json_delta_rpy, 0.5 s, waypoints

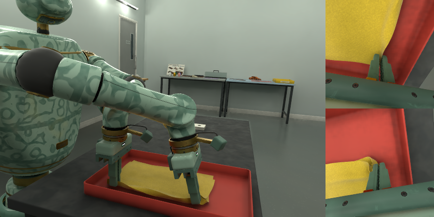R 673 -150 27, 26 -2 -96, 1 -100 2, 2. L 451 -142 22, 0 0 -100, -1 -100 0, 5. Base. Camera 743 -668 347, -29 94 -20, 95 31 4

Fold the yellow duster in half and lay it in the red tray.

{"right": {"position": {"x": -0.3, "y": 0.4, "z": 23.7}, "grip": 0.23}, "left": {"position": {"x": -0.3, "y": 0.0, "z": 22.8}, "rotation": {"roll": -0.1, "pitch": 0.0, "yaw": 0.0}, "grip": 0.23}, "base": {"forward": 0.0, "left": -0.2, "turn_left": 0.0}}
